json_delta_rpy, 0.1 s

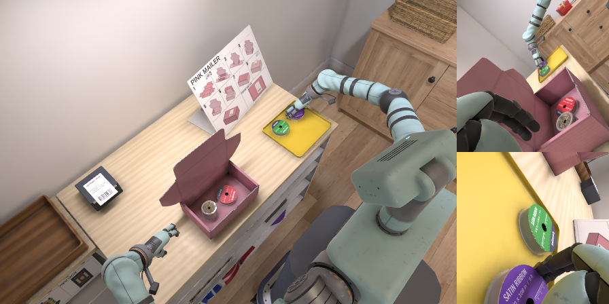R 548 -425 20, 25 -7 -97, 26 97 0, 73, tips 13 -5 105, 18 82 106, 3 79 105. L 432 362 203, 7 -25 -97, -24 93 -26, 47, tips 13 -10 105, 18 -69 105, 4 -70 105. Base. Camera 102 430 1131, 39 -37 -84, -71 -70 -2

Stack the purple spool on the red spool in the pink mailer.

{"right": {"position": {"x": 0.2, "y": 0.4, "z": 17.9}, "grip": 0.72}}
